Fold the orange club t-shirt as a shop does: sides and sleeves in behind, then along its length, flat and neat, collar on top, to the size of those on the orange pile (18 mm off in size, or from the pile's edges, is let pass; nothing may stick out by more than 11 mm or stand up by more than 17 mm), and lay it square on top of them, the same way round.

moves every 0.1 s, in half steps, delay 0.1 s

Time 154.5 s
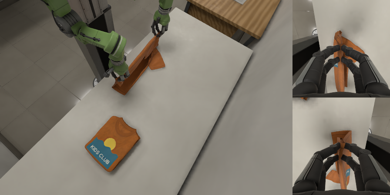C568 R478670346496600503420495559001t519494647i518511647m482504647r482488646e421625389 L534667427496600503580505440000t519506647i518491648m482490648r482506648e478624471

R529526478507500510500 L530528477507500510500
R529526478507500510500e543498467 L529528478507500510500e543498467
R529526478507500510500 L530528480507500510500
R527526479507500510500 L530528480507500510500
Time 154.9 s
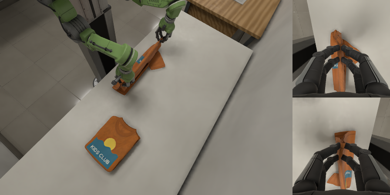C568 R484675341488599509421485559001t519494647i518511647m482504647r482488646e431625382 L540673423488599509579515441000t519506647i518490648m482490648r482506648e488624463

R527528479506500508500 L527530479507500510500
R525526481506500508500 L525528481506500508500
R525528481507500510500 L525530481506500508500
R525528481507500510500 L525530481507500510500
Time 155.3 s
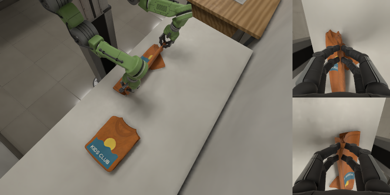C568 R489681337481597514422476558001t519494647i518511647m482504647r482488646e441626375 L546680418481597514578524442000t519506647i518490648m482490648r482506648e497625456

R525528483507500510500e525504481 L525530481507500510500e545494466
R525528483504500509500 L525532483507500510500
R524530482506500511500 L525532483506500508500
R524530482507500510500e546488465 L524532482506500508500e524506482
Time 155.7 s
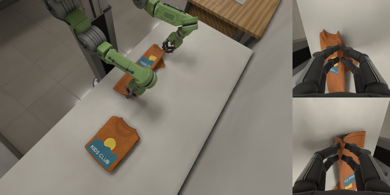C568 R495688333473594519424467556001t519494647i518511647m482504647r482488646e450626367 L552687414473594520576533444000t519506647i518490648m482490648r482506648e507625448

R522532483507500510500 L524532482507500510500t500471482
R521530484506500508500 L522532483507500510500
R519528485505500506500 L521528484504500509500
R516522488505500506500 L516526488505500506500
